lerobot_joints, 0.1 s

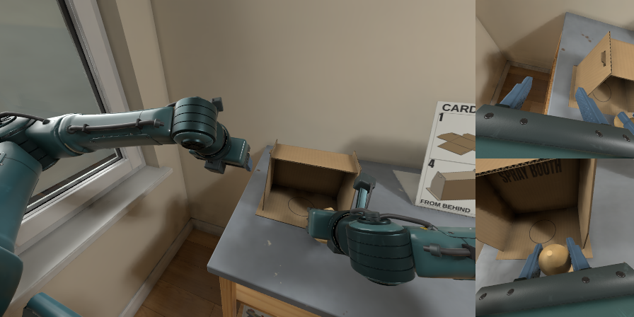R joints 99 31 -107 130 34 -80 101, 467 -53 60, 78 14 -61, 17 -99 -1, 41. L joints 99 53 -83 128 62 -86 75, 479 180 147, 68 0 -74, 0 -100 0, 78. Torso joints 248. Base. Camera 114 31 399, 80 30 -52, 35 -94 0
{"right_j1.pos": 98.9, "right_j2.pos": 31.1, "right_j3.pos": -106.8, "right_j4.pos": 129.7, "right_j5.pos": 34.2, "right_j6.pos": -79.7, "right_j7.pos": 100.5, "right_grip.pos": 38, "left_j1.pos": 98.8, "left_j2.pos": 53.0, "left_j3.pos": -83.2, "left_j4.pos": 128.3, "left_j5.pos": 61.6, "left_j6.pos": -86.5, "left_j7.pos": 75.2, "left_grip.pos": 71, "t1.pos": 248.0, "forward.pos": 0.0, "left.pos": 0.0, "turn_left.pos": 0.0}

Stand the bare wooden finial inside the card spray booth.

{"right_j1.pos": 97.3, "right_j2.pos": 22.1, "right_j3.pos": -104.8, "right_j4.pos": 117.9, "right_j5.pos": 36.7, "right_j6.pos": -80.4, "right_j7.pos": 100.5, "right_grip.pos": 29, "left_j1.pos": 98.8, "left_j2.pos": 53.0, "left_j3.pos": -83.2, "left_j4.pos": 128.3, "left_j5.pos": 61.6, "left_j6.pos": -86.4, "left_j7.pos": 75.2, "left_grip.pos": 71, "t1.pos": 247.4, "forward.pos": -0.1, "left.pos": -0.1, "turn_left.pos": 0.0}
